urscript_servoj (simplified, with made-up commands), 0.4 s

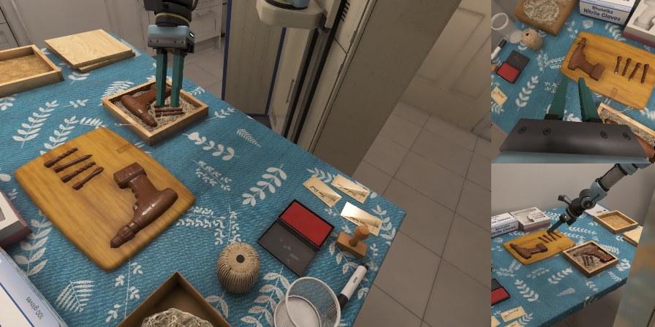R joints 72 40 39 116 122 0 34, 659 -459 191, 61 -6 -79, -33 -93 -18, 20. Torso joints 690. Camera 1134 -380 513, -68 15 -72, 9 99 12
servoj([1.2558, 0.7033, 0.6762, 2.0259, 2.1213, 0.0004, 0.6020])
rq_move(190)
set_torso([0.690])

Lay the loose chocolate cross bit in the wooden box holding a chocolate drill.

servoj([1.0726, 0.7289, 0.4260, 1.8455, 2.1925, -0.1192, 0.7542])
